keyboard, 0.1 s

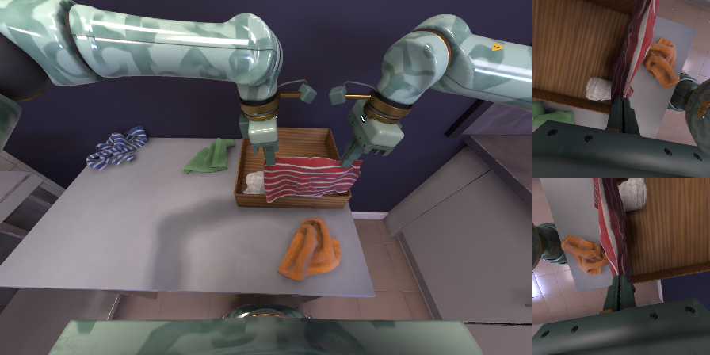R 184 300 283, -16 99 -1, 1 1 100, 2. L 9 299 289, 14 99 -1, 0 -1 -100, 2. Base. Head 0 52. Camera 1338, 0 79 62, 100 0 0

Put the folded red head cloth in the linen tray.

R> x2 L> x1 B 0 -8 0.0
